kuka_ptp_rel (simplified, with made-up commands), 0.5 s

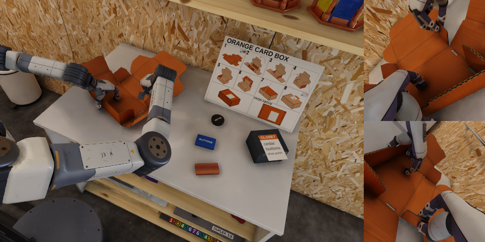R joints 58 17 -61 66 77 -58 -59, 644 -13 69, 25 -1 -97, 3 100 0, 0, tips 16 38 124, 24 51 126, 7 51 125, -10 42 56, -22 41 51. L joints 40 37 -67 110 20 -78 68, 505 122 19, -6 -1 -100, -100 -2 6, 70, tips 15 -2 124, 24 -88 125, 6 -87 124, -10 -40 65, -21 -39 59. Torso joints 691. Base. Camera 124 -576 823, 52 38 -77, 67 -74 8

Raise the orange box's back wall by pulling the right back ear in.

R: PTP_REL {A1 -6.96, A2 7.55, A3 -2.91, A4 19.96, A5 -17.78, A6 9.91, A7 11.51}
R: GRIP(0.6)
R: SET_ring({ring_x -0.9, ring_y 0.7, ring_z -0.5})
L: PTP_REL {A1 0.04, A2 -0.05, A3 0.01, A4 -0.18, A5 0.08, A6 0.08, A7 -0.08}
L: GRIP(70.7)
